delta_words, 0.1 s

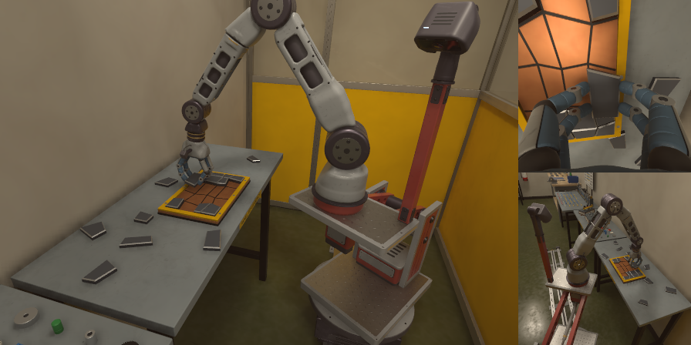R -221 490 978, -10 99 5, -95 -11 28, 40, tips 19 -28 146, 18 28 146, -18 28 146, -18 -27 146. Base. Camera 546, 1 43 90, 100 -2 0

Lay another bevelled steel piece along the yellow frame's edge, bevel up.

R down 7 tipaway 0 close 15t500513496i500482495m500482494r500519494 B500500500
